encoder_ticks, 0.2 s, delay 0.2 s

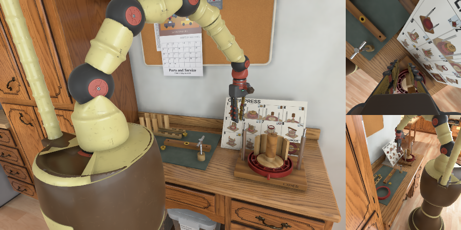R joints 22 39 29 68 1 44 -79, 669 -253 226, 0 1 -100, 84 -55 0, 28. Torso joints 415. Base. Camera -343 -541 699, 76 52 -39, 53 -84 -9
2296,2489,2381,2822,2054,2544,1150,28,415,0,0,2048

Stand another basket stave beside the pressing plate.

2199,2470,2400,2850,2059,2516,1148,28,415,0,0,2048
